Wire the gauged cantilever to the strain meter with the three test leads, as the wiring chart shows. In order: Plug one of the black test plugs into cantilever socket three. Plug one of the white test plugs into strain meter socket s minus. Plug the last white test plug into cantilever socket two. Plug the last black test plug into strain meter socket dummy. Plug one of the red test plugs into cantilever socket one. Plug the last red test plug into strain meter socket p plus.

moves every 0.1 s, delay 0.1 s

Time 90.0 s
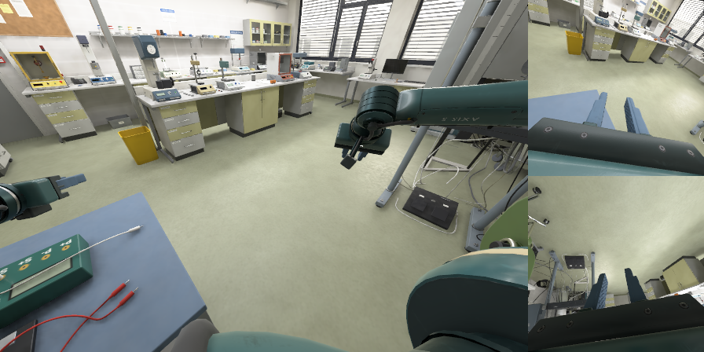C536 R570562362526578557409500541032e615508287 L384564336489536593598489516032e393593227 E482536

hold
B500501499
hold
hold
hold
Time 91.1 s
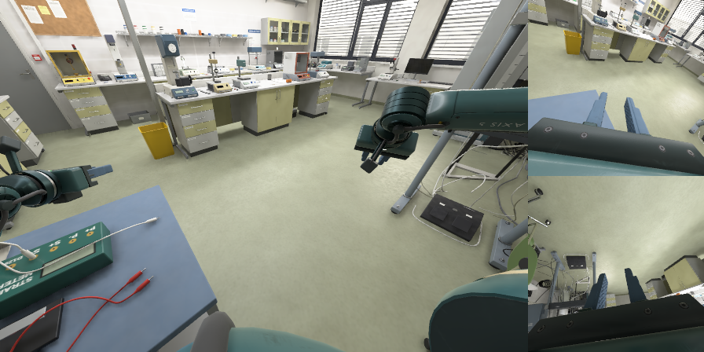C537 R587561352534578553415500553032e622508271 L400564351502536593599488503032e394593242 E490536

E640509
E647509
E641509
E622508
E592506
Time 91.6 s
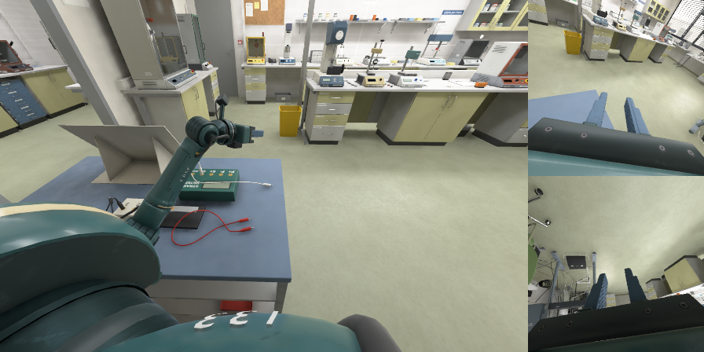C539 R651560264561578518472500596032e623507181 L509563388563536569576488436032e432591311 E531539

E556503
hold
hold
hold
hold
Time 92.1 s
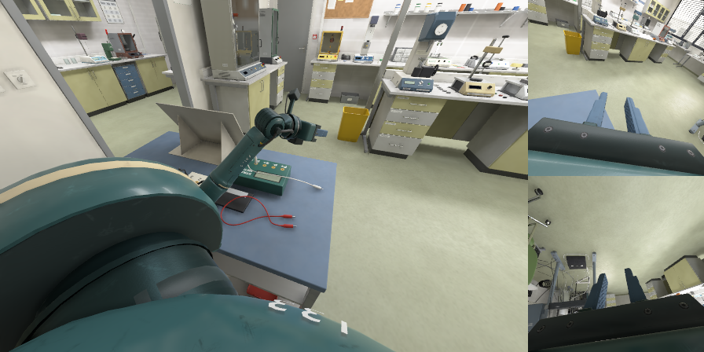C540 R656560226563578502497500600032e607506152 L551563381579536550557488419032e456591326 E546540

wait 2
L500505501500504502500
L499510502500509505500
L498517503500513507500
L498521504501516508500
L498527505501517509500
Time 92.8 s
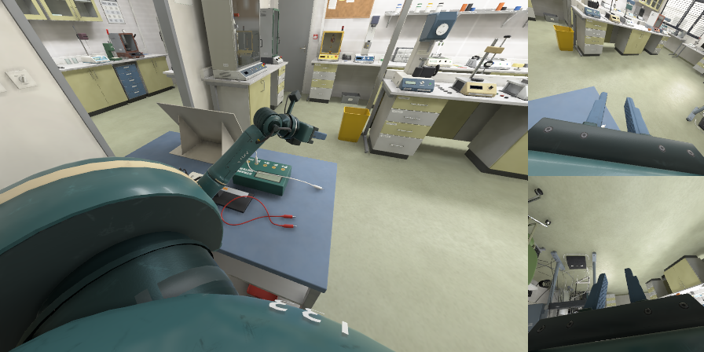C540 R656560226563578502497500600032e607506152 L550567381581541541548492413032e453588328 E546540

L497530506501517510500
L497534506500517510500
L497536507501517509500
L499539506501518509500
L499540506501518510500e517497506
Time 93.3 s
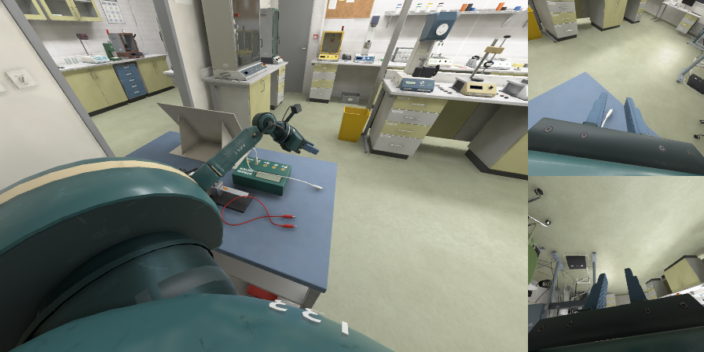C540 R656560226563578502497500600032e607506152 L549583384582555516519499402032e451583331 E546540

L500541505501517510500
L502541504501516510500
L503538503500515509500
L503532502500512507500
L504526500501507504500
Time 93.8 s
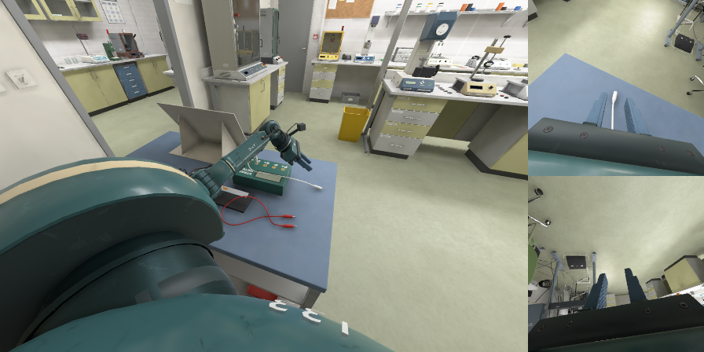C540 R656560226563578502497500600032e607506152 L549605387573568492488500401032e462581335 E546540

L505521500501503502500
L504514500
L502507500
L501504500
hold
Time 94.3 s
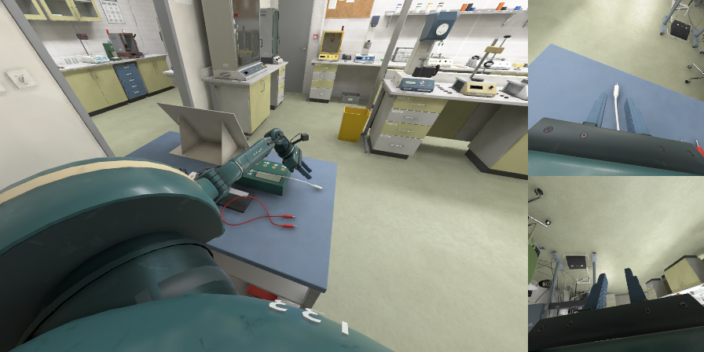C540 R656560226563578502497500600032e607506152 L551614387569571487482500402032e467581335 E546540

hold
hold
hold
L506503498500500503500
L511507496501500505500
L512509496501499507500
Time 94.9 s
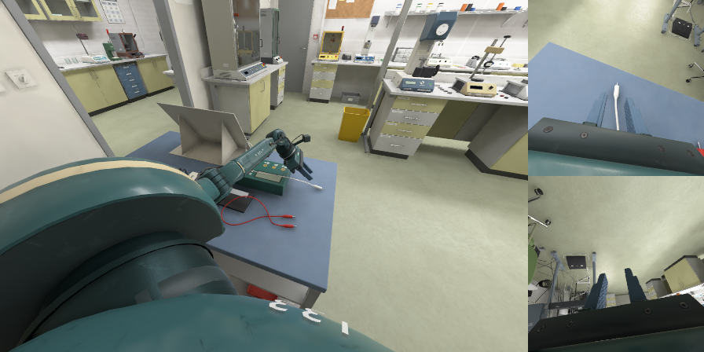C540 R656560226563578502497500600032e607506152 L553615387568573487482500402032e468581335 E546540

L509509497501498509500
L510514496502499511500
L512518496502499512500
L511519497502499508500
L508516498501499503500
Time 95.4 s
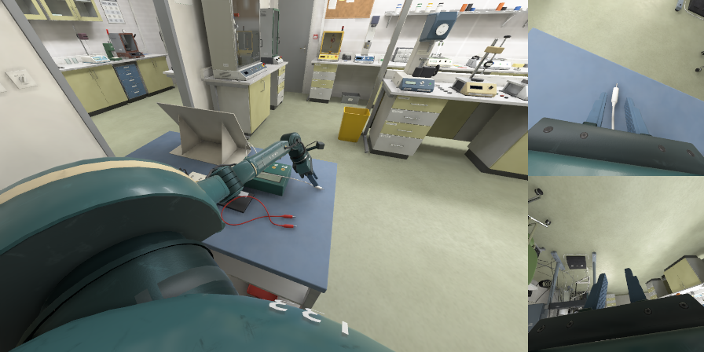C540 R656560226563578501497500600032e607506152 L559623385554584491484500401032e476579336 E546540

L504514499
L503510500
L502506500
L501503499
hold
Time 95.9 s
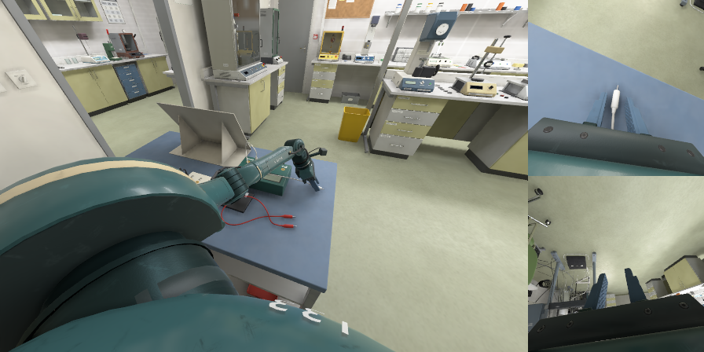C540 R656560226563578502497500600032e607506152 L561628384553584492485500401032e480579335 E546540

hold
hold
L500500500500500500468
hold
hold
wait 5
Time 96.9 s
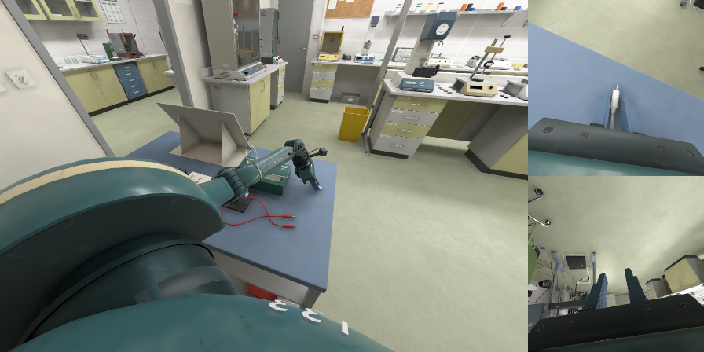C540 R656560226563578502497500600032e607506152 L561628384553584492484500401015e479580335 E546540

hold
hold
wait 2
L500491500
L499481500
L496471500500501501500e495495504
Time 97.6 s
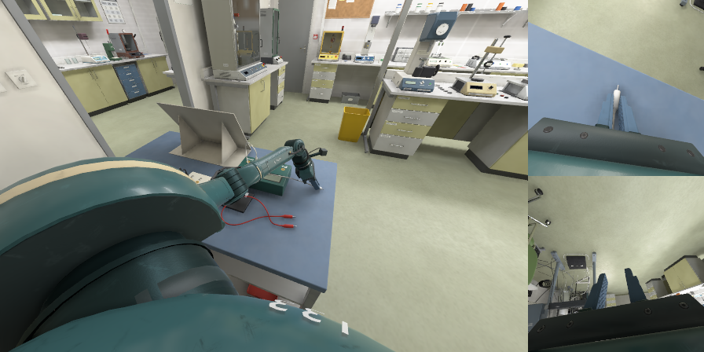C540 R656560226563578502497500600032e607506152 L561627384553584492484500401010e479579335 E546540

L491465500501502503500
L480462500504503507500
L469463499507505511500
L461465499508506513500
L456469499508506515500
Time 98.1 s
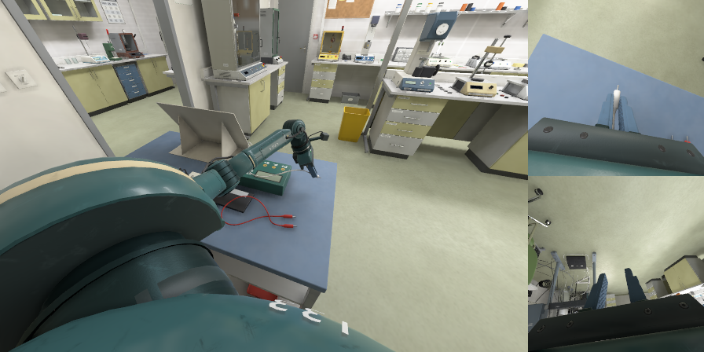C540 R656560226563578502497500600032e607506152 L553609384545589495480505402010e472574339 E546540

L451474499507505516500
L448477499506504515500
L447480499506503515500
L446483498505502515500
L445486498504500515500e466480500
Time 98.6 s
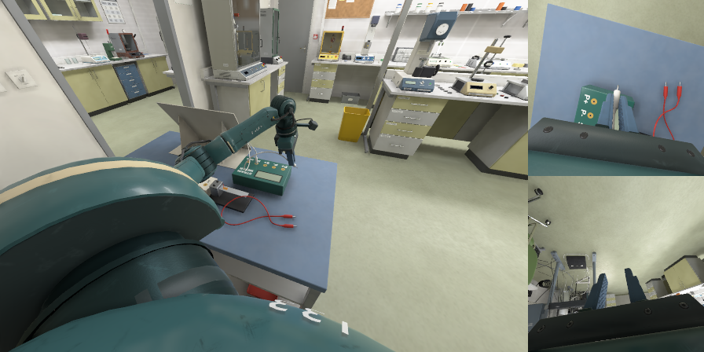C540 R656560226563578502497500600032e607506152 L527595384519598506470511405010e457566342 E546540

L443488498504500514500
L443489498503499514500e462476495
L443491497503498514500e463474493
L443492498502497514500
L443494497502497514500
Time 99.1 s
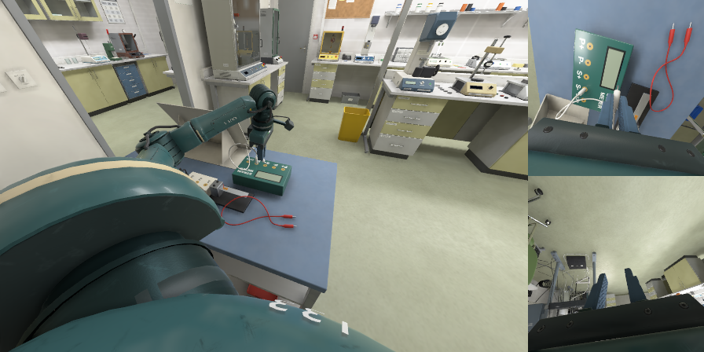C540 R656560226563578502497500600032e607506152 L497589383494599513468511406010e437554341 E546540

L443496497502496514500
L443497497501495514500
L443499497501494515500
L443502497501493515500
L444506496500491515500
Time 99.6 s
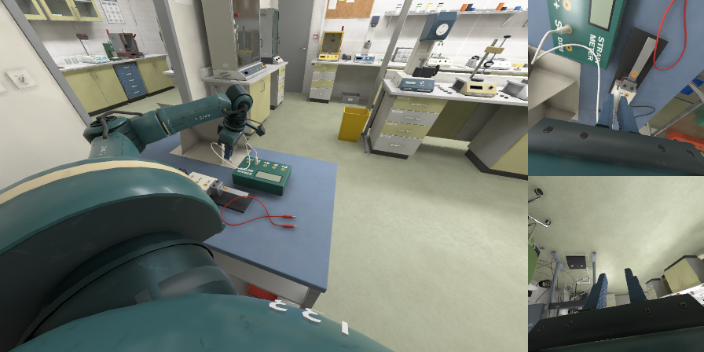C540 R656560226563578502497500600032e607506152 L467587381468593515474506404010e421543333 E546540

L446510496499490515500
L450515496499489515500
L456520496500488514500
L465524497500491511500
L474526498499494507500
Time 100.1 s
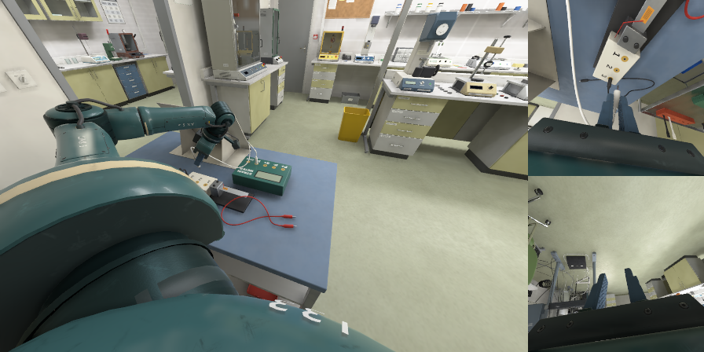C540 R656560226563578502497500600032e607506152 L440593379442581506491501400010e415535328 E546540

L485525499
L493522499500499501500
L498516499
L500510500
L501506500
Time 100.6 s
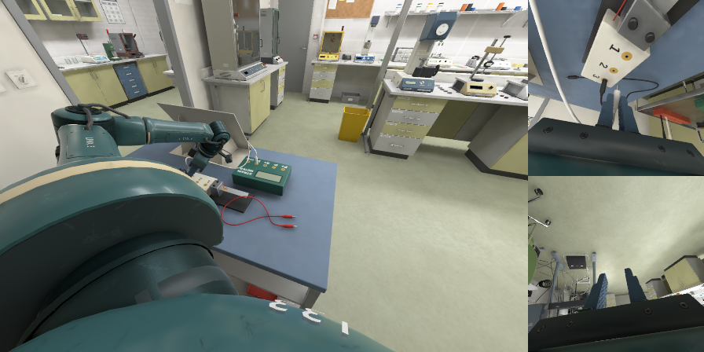C540 R656560226563578502497500600032e607506152 L432605378436577502497500400010e416537329 E546540

L501504500
hold
hold
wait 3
L502500504
L504501507
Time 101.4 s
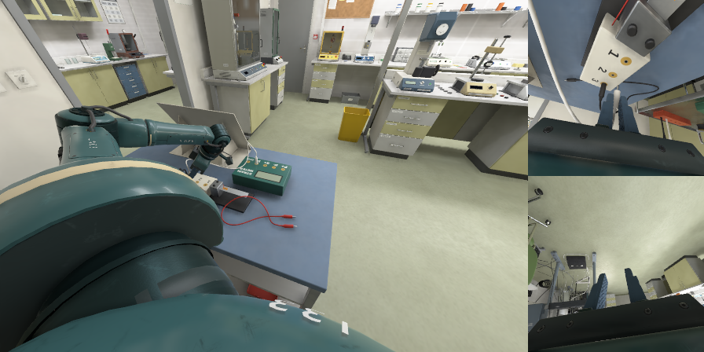C540 R656560226563578502497500600032e607506152 L432607378436577502497500400010e416537329 E546540

L505501507501500501500
L504501506
L503501504
L502501503
hold
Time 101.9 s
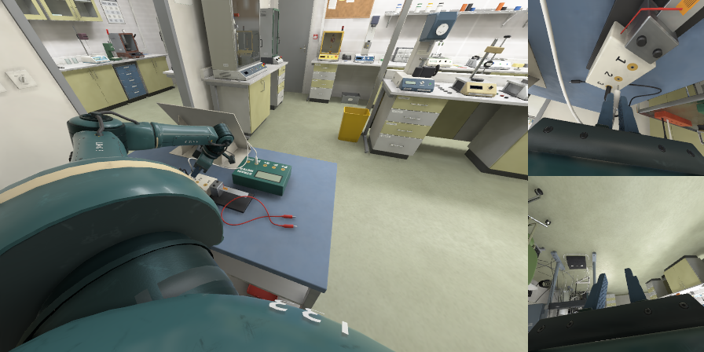C540 R656560226563578502497500600032e607506152 L434607381436577502497500400010e418541331 E546540

hold
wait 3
L499502500
L499504500
L499506500
L500507500
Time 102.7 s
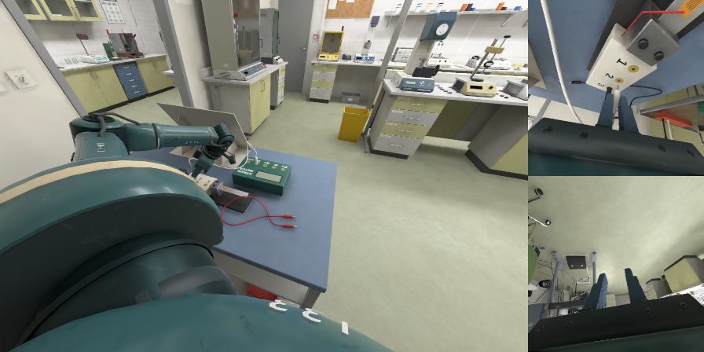C540 R656560226563578502497500600032e607506152 L434608382436577502497500400010e418542331 E546540

L500507500
L500507500
L500507500
L500509500
hold
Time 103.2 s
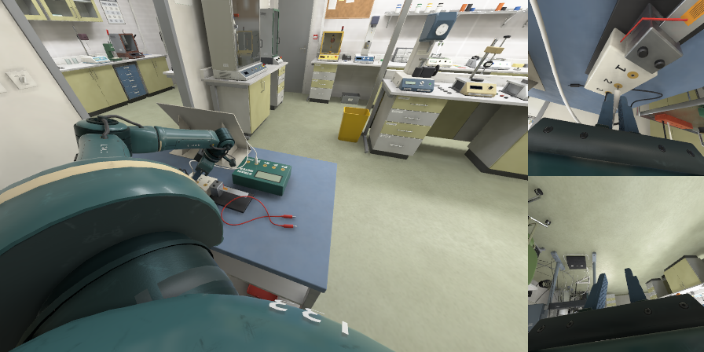C540 R656560226563578502497500600032e607506152 L434611382436577502497501400010e419543332 E546540

hold
hold
L500507500
L500510500500500501500
L500513500
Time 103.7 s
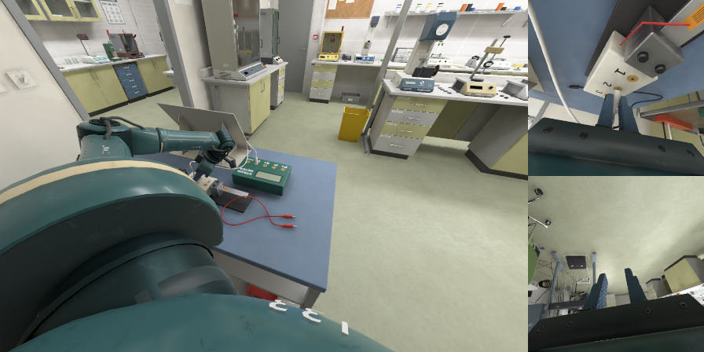C540 R656560226563578502497500600032e607506152 L434613382435576503497501400010e419544332 E546540

L499515500499500500500
L499514500
L499514500
L499515500
L499514500
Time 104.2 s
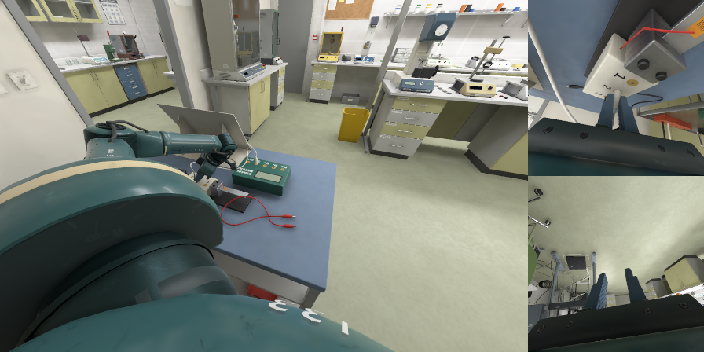C540 R656560226563578502497500600032e607506153 L434614383433574503498502400011e420546333 E546540

L499510500
L499505499
L499505499499501497500
hold
hold
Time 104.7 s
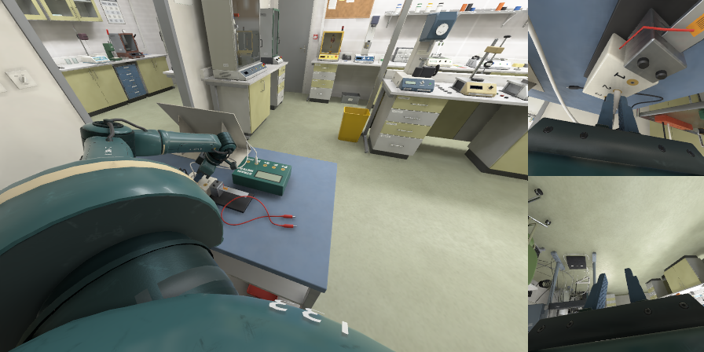C540 R656560226563578502497500600032e607506152 L434614382434575503497501400010e420545332 E546540

hold
L500502500
L500499500499500498500
hold
hold
hold
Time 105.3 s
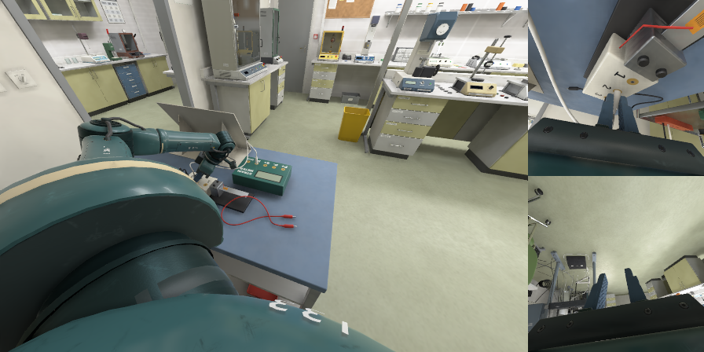C540 R656560225563578501497500600032e607506151 L434614382436577502497501400010e419544332 E546540

L500499499500500500518
hold
hold
hold
L503496500
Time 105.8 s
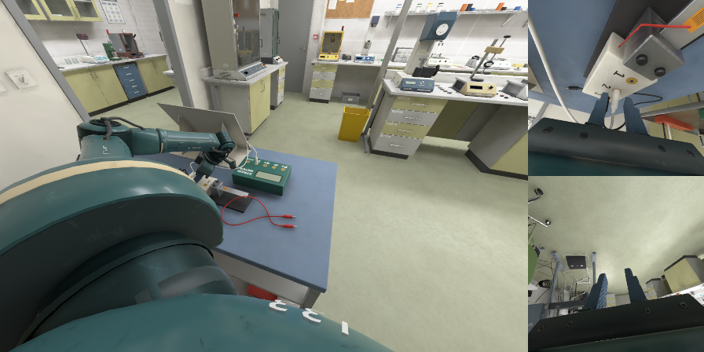C540 R656560226563578502497500600032e607506152 L434614381436577502497501400028e419544332 E546540

L510488500
L516478500
L519468500500499499500
L515466501503496497500
L506470501507491493500
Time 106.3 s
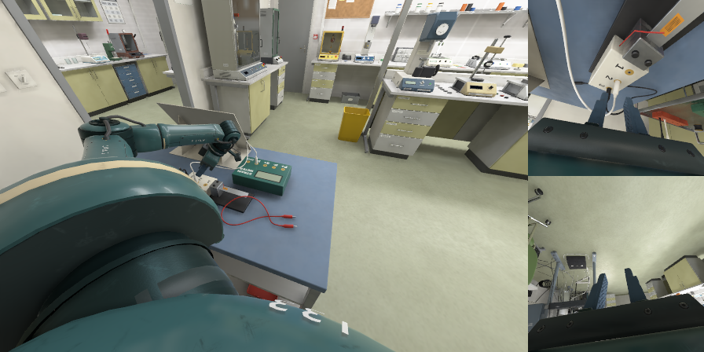C540 R656560226563578501497500600032e607506152 L441603381437577502498501400028e420544332 E546540

L498476502509488490500
L494480503510487489500
L493484504511487490500
L492487504511487490500
L490490504510487489503
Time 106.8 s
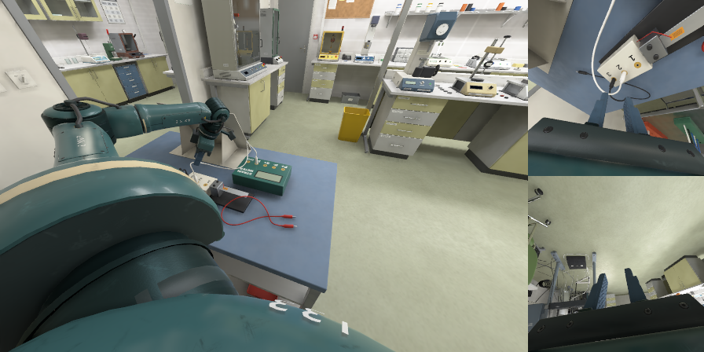C540 R656560226563578502497500600032e607506152 L439592383450587505521518404028e415534328 E546540

L488491505510487489500
L487493505510487489500
L487495506511487489500
L486497506511487489500
L484498506510487489500
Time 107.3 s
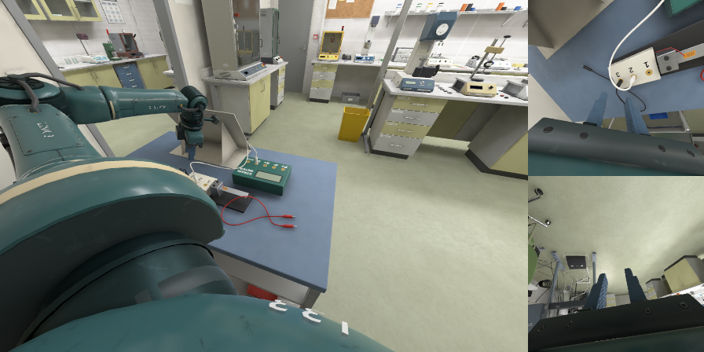C540 R656560226563578502497500600032e607506152 L432588386467593512548528417031e409523320 E546540

L483500507510487490504
L483501508511487490500
L483502508511487489500
L483503507511487489500
L482505507510488490500e491499484
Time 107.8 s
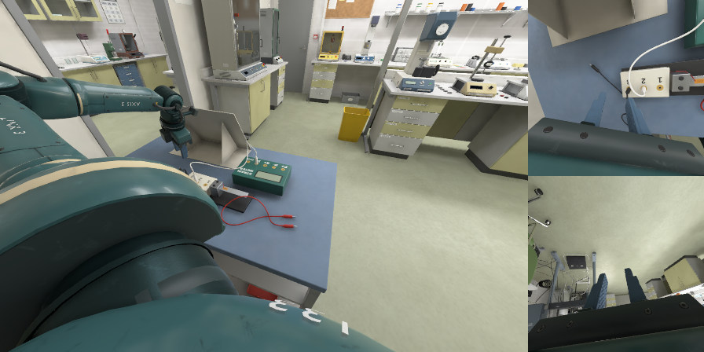C540 R656560226563578502497500600032e607506152 L424588389481595524572530437035e404516311 E546540

L482506508510488490500
L482508509511487489504
L483509508511487489500
L484511508511487489504
L484513509510487490500
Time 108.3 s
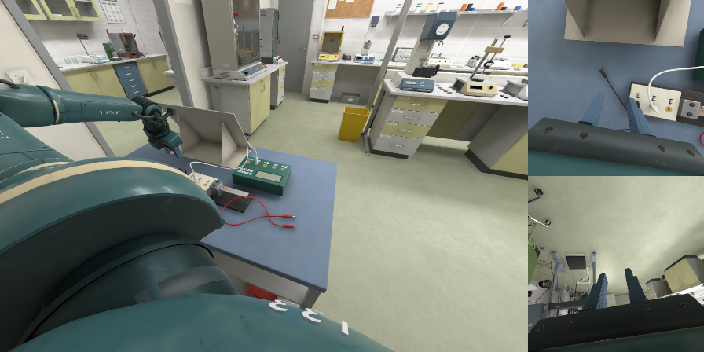C540 R656560226563578502497500600032e607506152 L414593394492592539589524462041e400516305 E546540

L484515509510487490500
L486516508511487489500
L486518508511487489500
L487520508510488490500
L489523509510489491504
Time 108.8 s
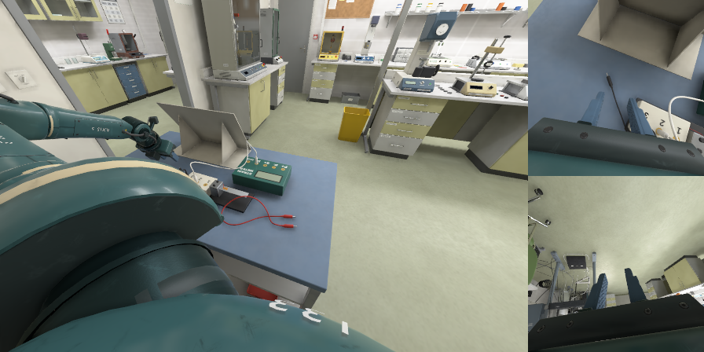C540 R656560226563578502497500600032e607506152 L406601398498583555599510488041e399519303 E546540

L490526509508490492500e502511509
L492527507505493494500e503514512
L494523506503496497500e504511512
L497516504e504508511
L498510503
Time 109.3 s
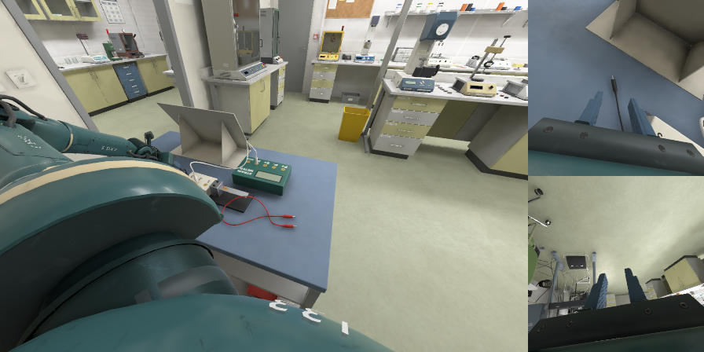C540 R656560226563578502497500600032e607506152 L402614402499577564600500502045e400525308 E546540

L499505501
L500502501
L500501500
hold
hold
hold
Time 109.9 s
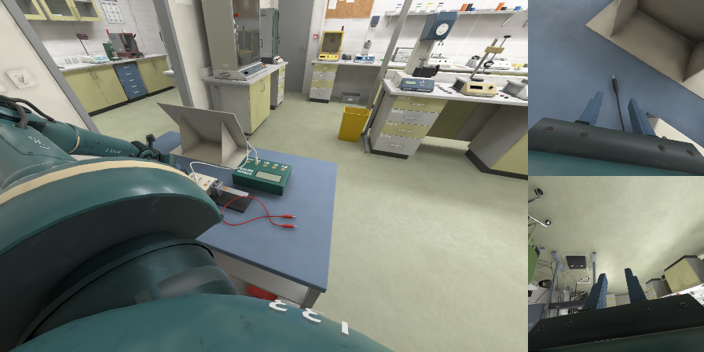C540 R656560226563578502497500600032e607506152 L402616403499577564600500502045e401526310 E546540

L500505510
L499511519500501500500
L499519523
L498522521501501500500
L499521516
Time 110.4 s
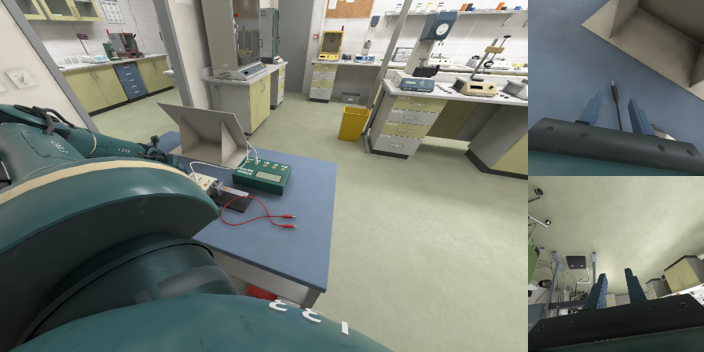C540 R656560226563578502497500600032e607506152 L402622410500577564600500501045e403532315 E546540

L499518511
L499515506
L499512504
L499508502
L500504501
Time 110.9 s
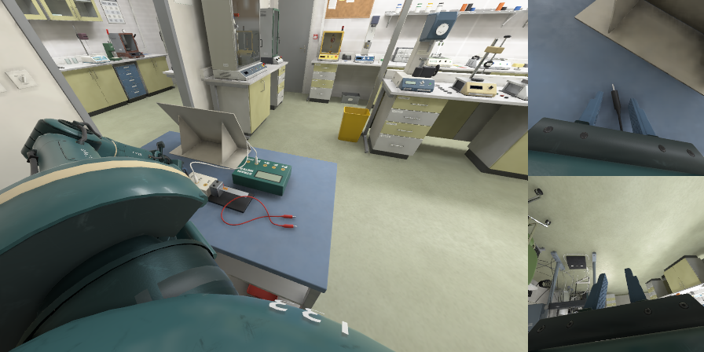C540 R656560226563578502497500600032e607506152 L401630414500577564600499501045e408540321 E546540

L500504501500500500460
L500504501500500500460
L502504500499500500460
hold
hold
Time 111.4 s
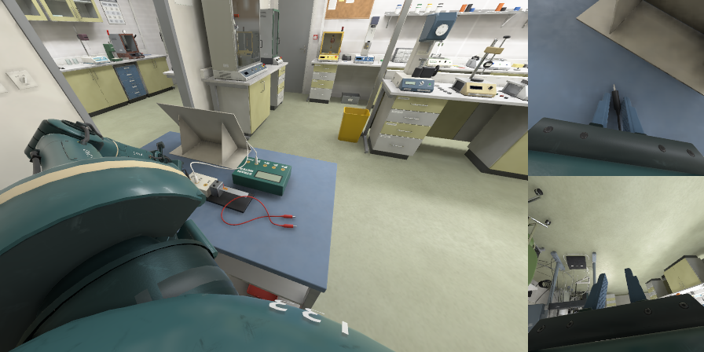C540 R656560226563578502497500600032e607506152 L401630415499576564600500501017e408541322 E546540

hold
hold
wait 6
Re500500500 L501495500e500493500
Re500500500 L501485499e497485497
L502471497500500499500e493479490
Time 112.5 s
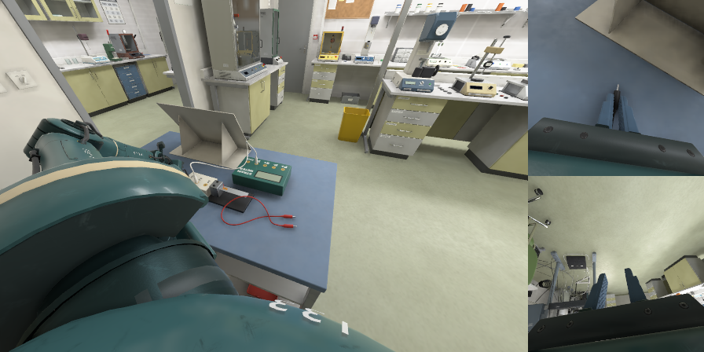C540 R656560226563578502497500600032e607506152 L401630414500577564600500501011e408539322 E546540

L504459495501499498500
L509452494504497493500
L513452492506494488500
L514456492507492485500
L514463493507492484500
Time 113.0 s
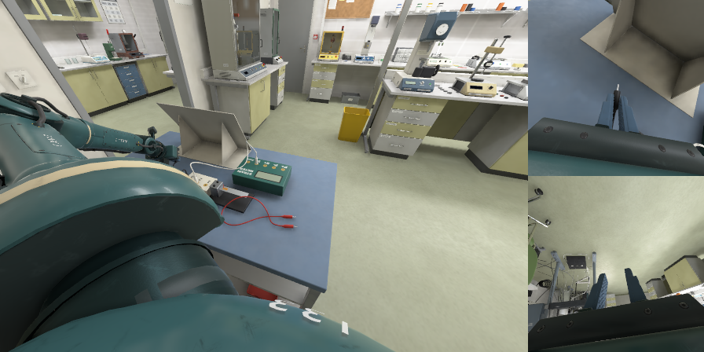C540 R656560226563578501497500600032e607506152 L405609412503574568599491506011e403525313 E546540

L514468494506492483500
L514470495506491483500
L514472495506491483500
L515474495505492483500
L516474495505492482500
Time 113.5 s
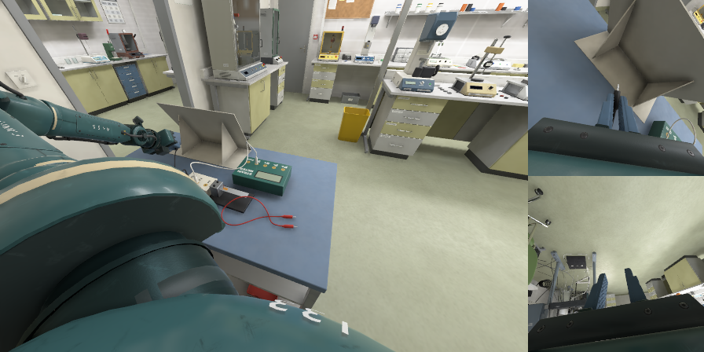C540 R656560226563578501497500600032e607506152 L412592408512563577590461519011e401515304 E546540

L516475495505491483500
L516477496504491483500
L517479497504491483500
L517480498504491482500
L517481497503492483500
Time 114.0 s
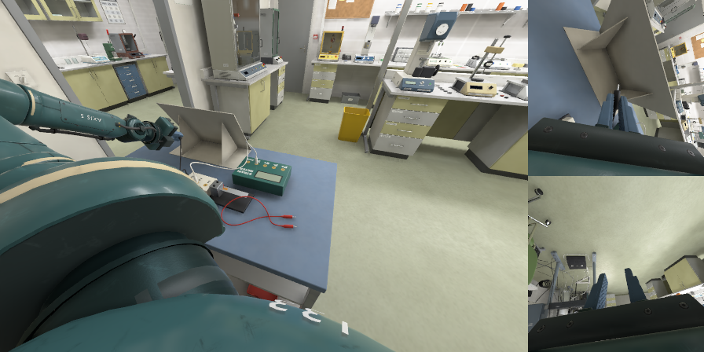C540 R656560226563578501497500600032e607506152 L420579406517552584569433528011e402507300 E546540

L519482498503492483500
L519484498503491483500
L519486498502491482500
L519486499502491482500e506491501
L519487499501492482500e507492503
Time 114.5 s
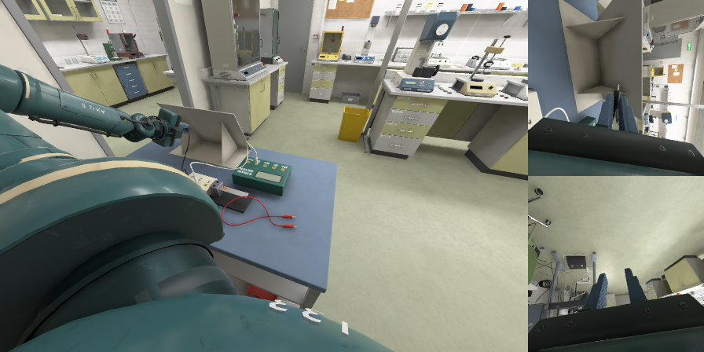C540 R656560226563578501497500600032e607506152 L430570405517542589539414533011e404501299 E546540

L519489500501492483500e506494503
L520490500501491483500e504497504
L520492500500491482500e504498505
L520493500500491482500
L520494500500492482500
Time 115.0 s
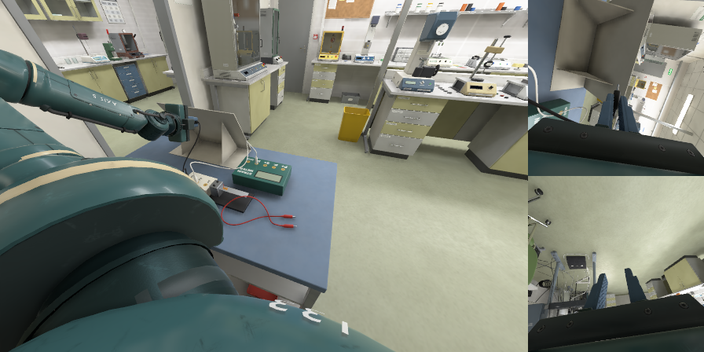C540 R656560226563578502497500600032e607506152 L441564405515535593503406535011e408498301 E546540

L521495500499492483500
L521495501498491483500
L521497501498491482500
L520498501498491482500
L520500501498491483500
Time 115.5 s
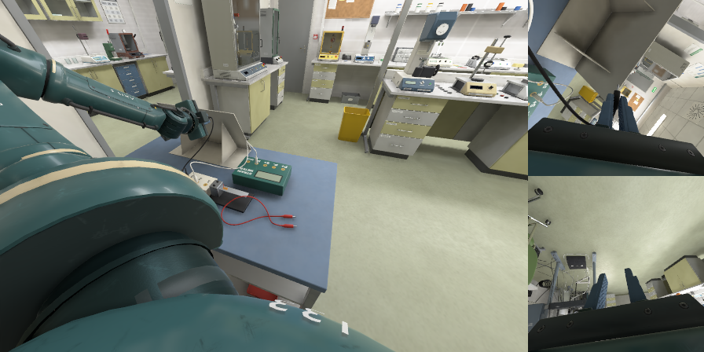C540 R656560226563578502497500600032e607506152 L451561405510533594468412535011e409499305 E546540

L520501501497491483500
L520503502496491483500e503509514
L520504502496491483500e505509515
L519506502496491483500
L519508503495491483500
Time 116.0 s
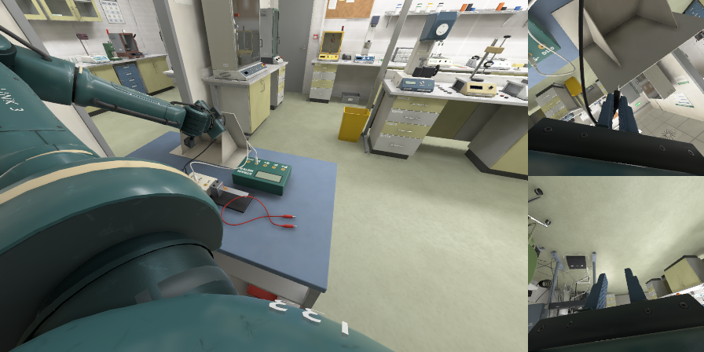C540 R656560226563578502497500600032e607506152 L462562406505536593436429531011e410504312 E546540

L518509504495491483500
L518512504494491484500
L517514504494491484500
L516517505493491484500
L516519505493491484500
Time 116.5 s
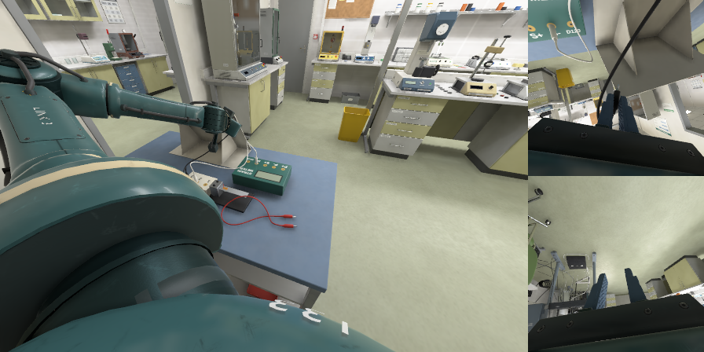C540 R656560226563578502497500600032e607506152 L472567407501545589414455524010e412516321 E546540

L515522506492491485500
L514524507492490485500
L514527507491490485500
L513534508491491486500
L513540510491492487500
